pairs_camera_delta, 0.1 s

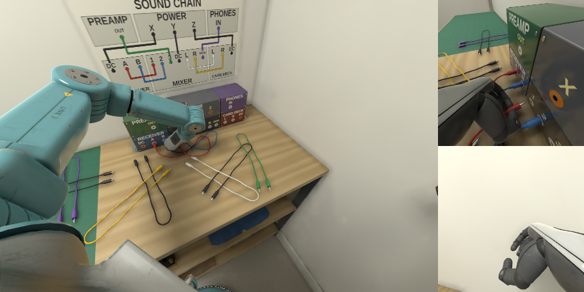R 452 64 318, -10 -16 98, 89 -45 2, 11, tips 18 29 106, 18 65 107, 6 44 74. L -177 -7 711, -1 16 99, 82 -56 10, 0, tips 18 -35 106, 19 -56 108, 7 -45 63. Base. Head 28 45. Camera 512, 0 -71 -71

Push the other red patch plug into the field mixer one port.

R: position x=+0 y=+0 z=+0 grip=+1 thumb thumb_x=+0 thumb_y=+0 thumb_z=+0 index index_x=+0 index_y=+0 index_z=+0 middle middle_x=+0 middle_y=+0 middle_z=+0 | L: position x=+0 y=+0 z=+0 rotation rx=+0.1 ry=+0.0 rz=+0.0 grip=-1 thumb thumb_x=+2 thumb_y=-13 thumb_z=-8 index index_x=+3 index_y=+14 index_z=-8 middle middle_x=+0 middle_y=+0 middle_z=+0 | head pan=-0.1 tilt=+0.0
